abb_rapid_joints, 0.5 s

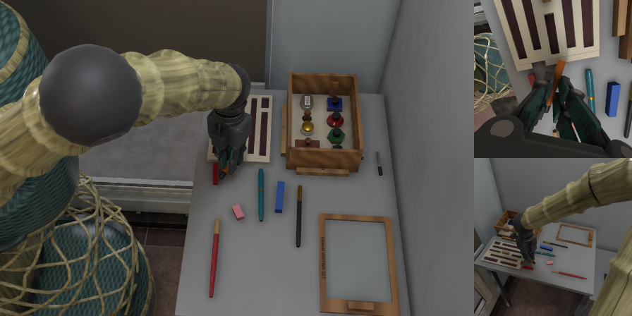R joints 140 17 42 125 -55 -47 12, 555 -20 53, 0 -1 -100, 86 -51 1, 11. Torso joints 481. Camera 592 -820 1074, -2 62 -78, 100 1 -1
MoveAbsJ [140.4,17.4,41.5,124.9,-55.3,-46.9,12.4], vmax, fine, tool0;
g_MoveTo 11.5;
Set_torso [480.7];

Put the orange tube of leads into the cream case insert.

MoveAbsJ [136.7,12.8,49.8,123.3,-56.0,-48.8,0.9], vmax, fine, tool0;
g_MoveTo 9.4;
